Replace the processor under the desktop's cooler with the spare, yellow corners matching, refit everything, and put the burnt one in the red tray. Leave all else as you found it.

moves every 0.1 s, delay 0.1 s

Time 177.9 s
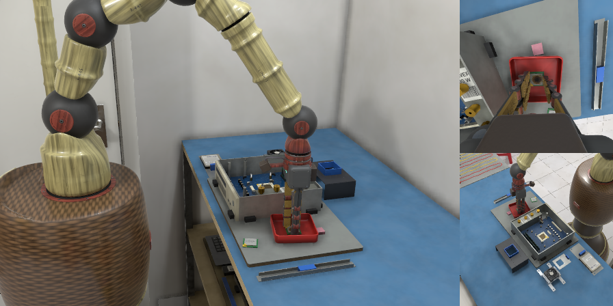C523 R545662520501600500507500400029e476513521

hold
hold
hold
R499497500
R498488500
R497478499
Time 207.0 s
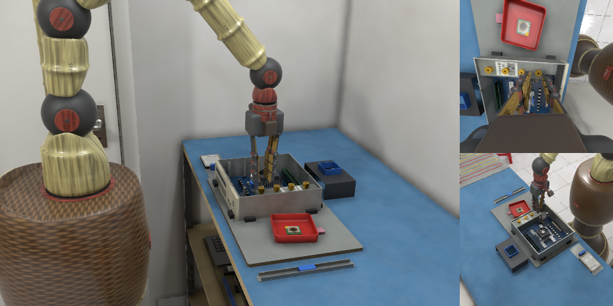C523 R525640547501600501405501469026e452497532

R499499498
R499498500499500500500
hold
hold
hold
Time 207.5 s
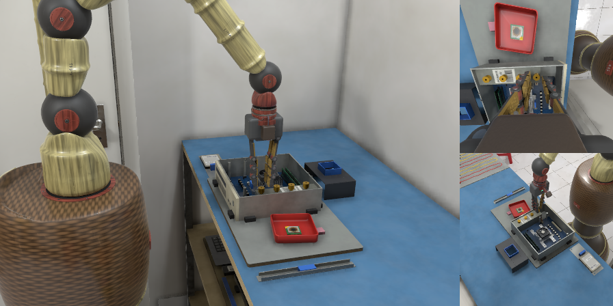C523 R525642546500600500403500476026e453497531

R499500498
R499502498
R499507498
R499511499
R499511499
R499508499
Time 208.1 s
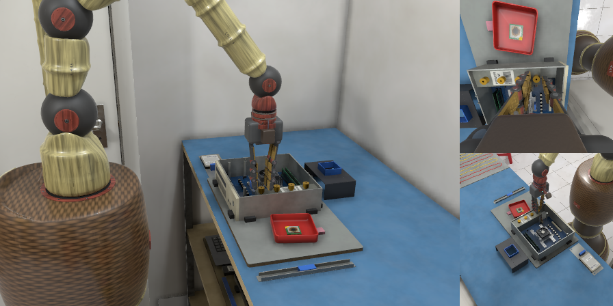C523 R525645545500600500403500475026e455499532

R499504499
hold
hold
R499498499501500500484
hold
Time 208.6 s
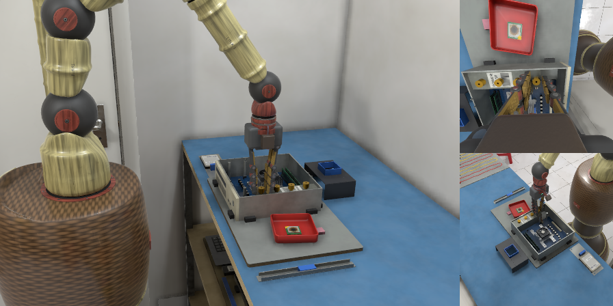C523 R525648545500600500403500475026e456500532

hold
hold
hold
hold
hold
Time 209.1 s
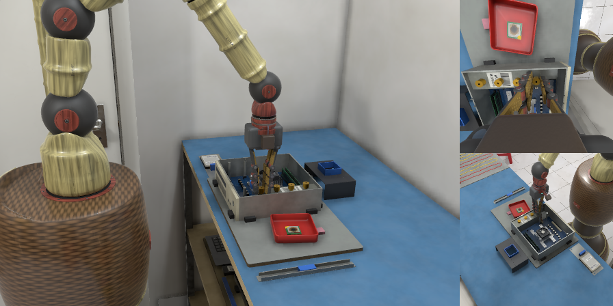C523 R525648545500600501403500475016e456500532

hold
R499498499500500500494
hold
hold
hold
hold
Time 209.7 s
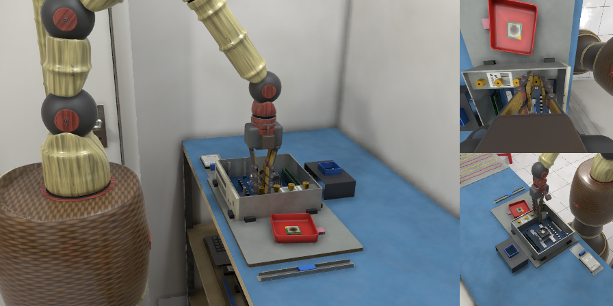C523 R525648545500600501403500475015e456500532

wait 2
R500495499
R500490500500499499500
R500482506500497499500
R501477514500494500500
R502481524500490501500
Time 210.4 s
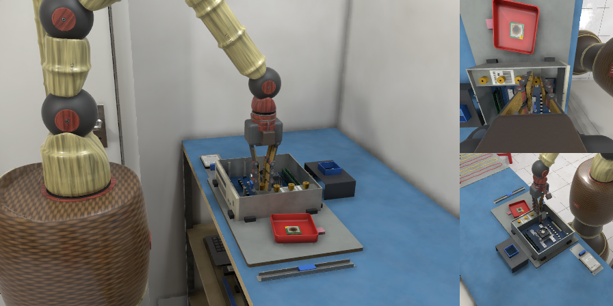C523 R525644546501600501404501473015e454498532

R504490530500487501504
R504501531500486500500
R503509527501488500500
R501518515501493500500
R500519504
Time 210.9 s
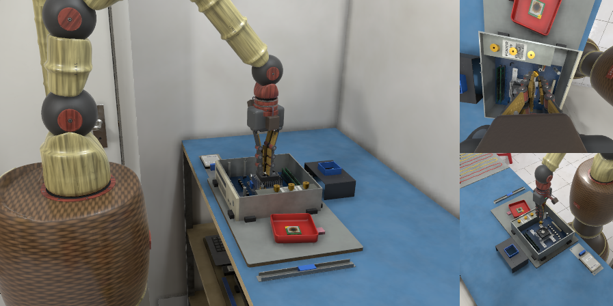C523 R527641561500600500412500453009e455499538

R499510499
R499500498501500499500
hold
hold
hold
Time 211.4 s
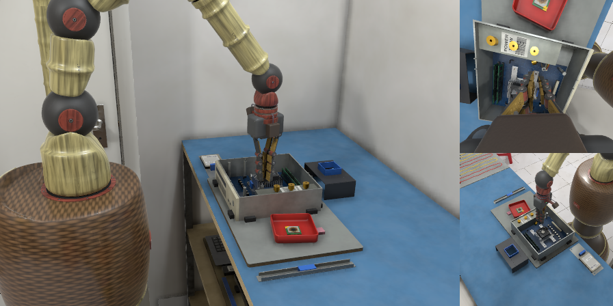C523 R527646563501600500413501451010e458501539

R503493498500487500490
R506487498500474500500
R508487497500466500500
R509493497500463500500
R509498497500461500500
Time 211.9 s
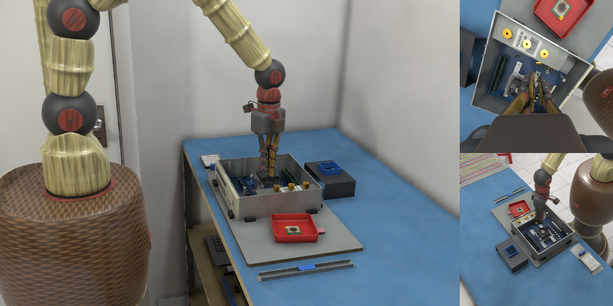C523 R529643562501600500433501426003e457500539

R509499497500461500500
R509501497500461500500
R509504497500462499500
R508513497500466499500
R506519497500472500500
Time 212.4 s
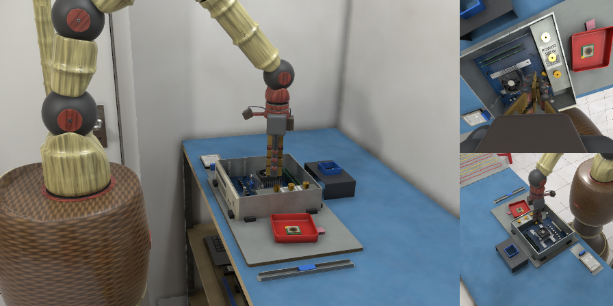C523 R535644561500600500498500400000e461502539

R502516498500483500500
R501506499
R499500499
hold
hold
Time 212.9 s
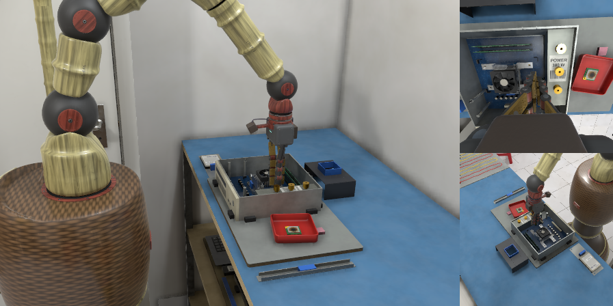C523 R537651561500600500525500403000e466506540

hold
R499497499
R499494499500502500500
R498491499499512501500
R498489499498523503500
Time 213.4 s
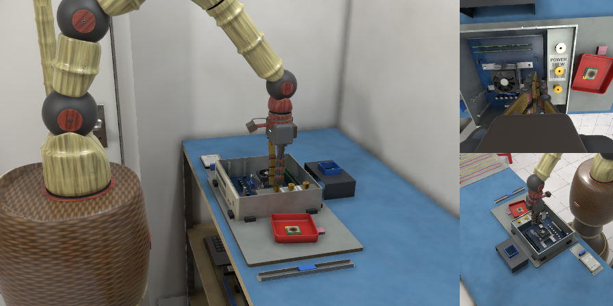C523 R537650561500600500524500403000e465506540

R498492499498528503500
R497495498497530503500
R497497498497531503500
R497497499496530503500
R497498499496530502500
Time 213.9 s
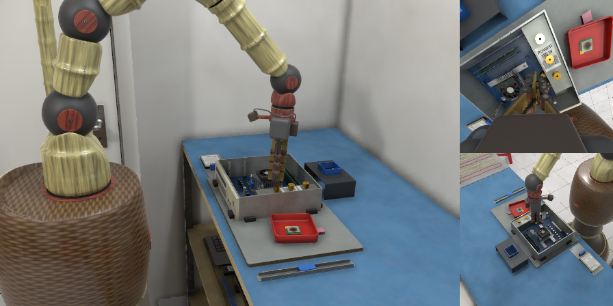C523 R536647561494600497474496404000e466505540

R497498499495530502500
R497499498495530502500
R497499498495530502500
R497499498494531501500
R497500499494530501500
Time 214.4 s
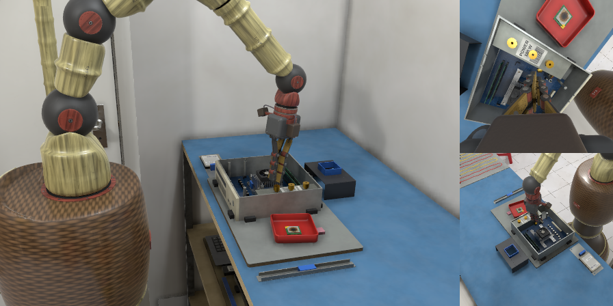C523 R535647561487599493427486433000e469507542

R497502499494529501500
R498503499494526501500
R498502499496516500500
R498500498498506500500
hold
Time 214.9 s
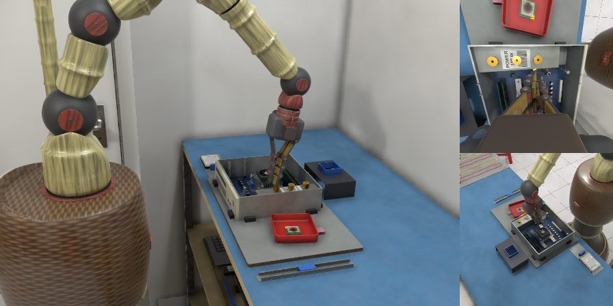C523 R534649561482598490405480475000e472510543

hold
R498507498
R496516497
R495518497
R496513497
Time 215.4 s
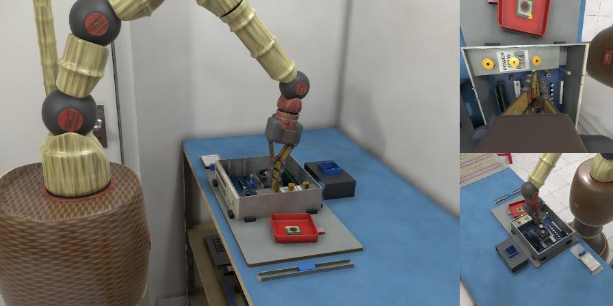C523 R533652560481598490405479476000e473511544

R496509498
R497507498
R498505498
R499503498
hold
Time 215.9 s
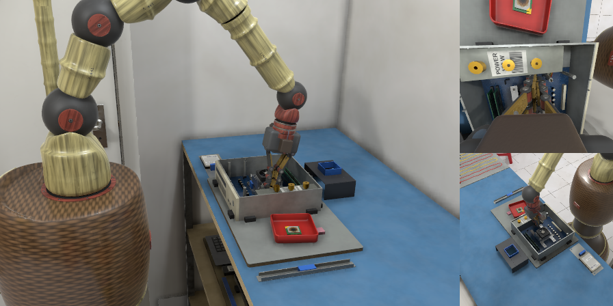C523 R532658559481598490405479476000e475514544

hold
hold
R501500501
R503500502
R503500503
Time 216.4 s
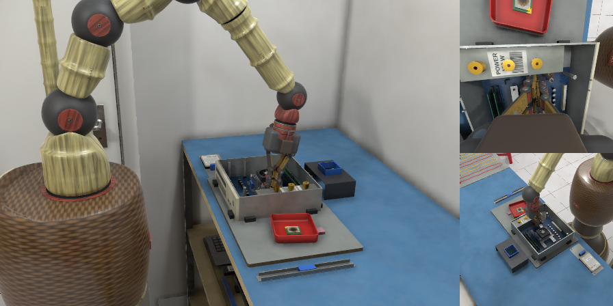C523 R532658560482598490405480476000e475514545

R503500504
R503499504
R504499503
R504498503
R503497503
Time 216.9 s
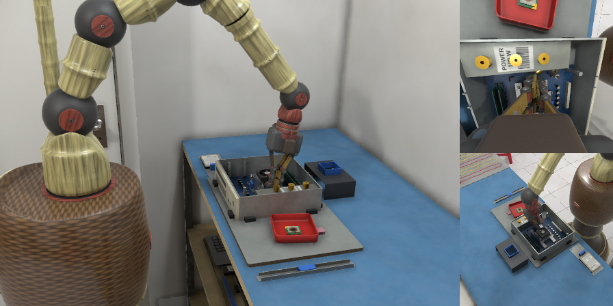C523 R534659562482598489405479476000e477516546

R501494502
R500491500501499499500
R500491498502495498500
R499494496503490498500
R498496496504487497500
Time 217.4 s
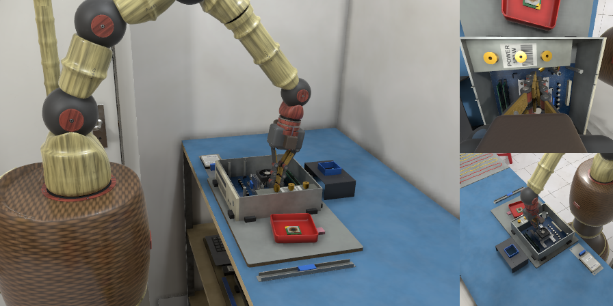C523 R536656563483598490406481473000e475514546

R499496496504487497500
R499495496503487497500
R499496496503487496500
R499496496503487496500
R498496496503487497524
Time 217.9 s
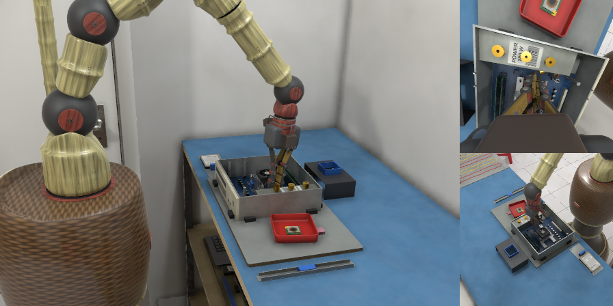C523 R535655562491599493414489450000e471511543

R499496496503487497500
R499497496502488496500
R499497498501493497500
hold
hold
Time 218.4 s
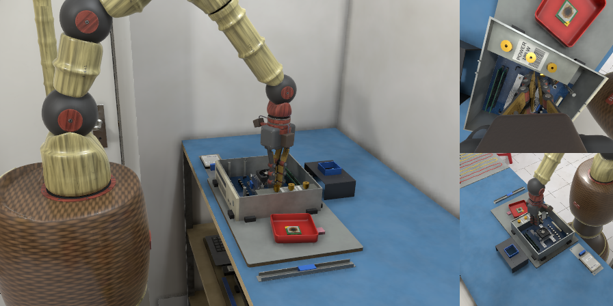C523 R535654560498600496426496433009e467508541

hold
hold
hold
R499499498499503503503
R499500498498507506500
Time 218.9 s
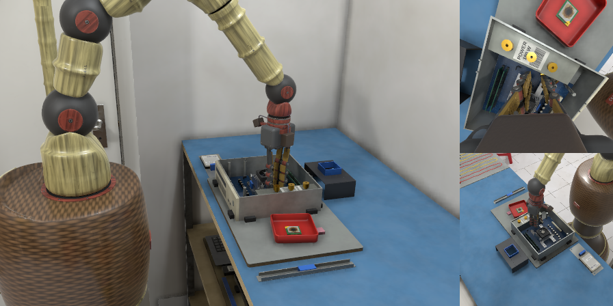C523 R535654560498600496426496433024e467508541

R500501498497509507500
R501501498496509507500
R500501498496509507500
R499500498496508507500
R499500498496508506500
